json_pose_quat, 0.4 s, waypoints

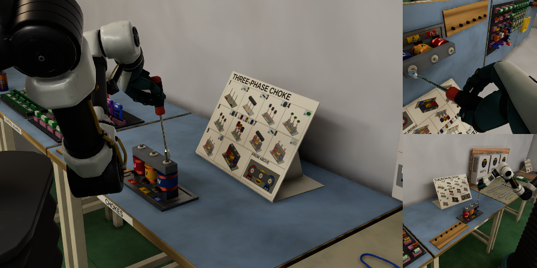R 536 -348 283, 30 -73 -61, 71 60 -37, 24, tips 14 31 124, 24 70 125, 6 69 125, -10 43 56, -22 42 51. Base. Camera -736 -311 663, 93 -11 -35, -12 -99 -1
{"arm": {"position": [0.536, -0.348, 0.283], "rotation": [0.294, 0.308, 0.844, -0.326], "gripper": 0.024, "thumb": [0.014, 0.031, 0.124], "index": [0.024, 0.070, 0.125], "middle": [0.006, 0.069, 0.125], "ring": [-0.010, 0.043, 0.056], "little": [-0.022, 0.042, 0.051]}, "base": [0.000, 0.000, 0.000]}

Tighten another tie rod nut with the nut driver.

{"arm": {"position": [0.536, -0.346, 0.284], "rotation": [0.327, 0.165, 0.884, -0.289], "gripper": 0.009, "thumb": [0.015, 0.055, 0.115], "index": [0.022, 0.059, 0.122], "middle": [0.006, 0.055, 0.120], "little": [-0.021, 0.041, 0.052]}}
